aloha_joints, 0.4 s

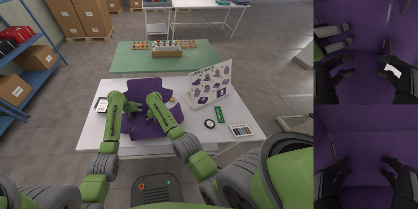R joints -19 -4 63 32 36 -111 -35, 513 -44 17, 1 1 -100, -1 100 1, 76, tips 19 -46 147, 18 46 147, -18 46 146, -18 -46 146. L joints -6 -11 59 59 49 -108 -49, 563 80 90, 27 -28 -92, 8 96 -27, 47, tips 18 31 129, 18 -32 131, -18 -32 130, -18 32 131. Torso joints 708. Base. Head -7 53. Camera 99 -10 767, 60 -7 -80, -12 -99 0
[-0.110, -0.189, 1.034, 1.025, 0.859, -1.889, -0.860, 0.37, 0.018, 0.031, 0.129, 0.018, -0.032, 0.131, -0.018, -0.032, 0.130, -0.018, 0.032, 0.131, -0.339, -0.063, 1.107, 0.560, 0.634, -1.941, -0.611, 0.61, 0.019, -0.046, 0.147, 0.018, 0.046, 0.147, -0.018, 0.046, 0.146, -0.018, -0.046, 0.146, 0.708, 0.000, 0.000, 0.000, -0.123, 0.926]

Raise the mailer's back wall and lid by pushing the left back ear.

[-0.107, -0.240, 1.037, 1.057, 0.869, -1.875, -0.870, 0.39, 0.019, 0.033, 0.131, 0.018, -0.032, 0.130, -0.018, -0.032, 0.130, -0.018, 0.032, 0.131, -0.345, -0.051, 1.067, 0.549, 0.613, -1.907, -0.616, 0.68, 0.018, -0.046, 0.147, 0.018, 0.055, 0.148, -0.018, 0.045, 0.146, -0.018, -0.043, 0.148, 0.706, 0.000, 0.000, 0.000, -0.123, 0.926]
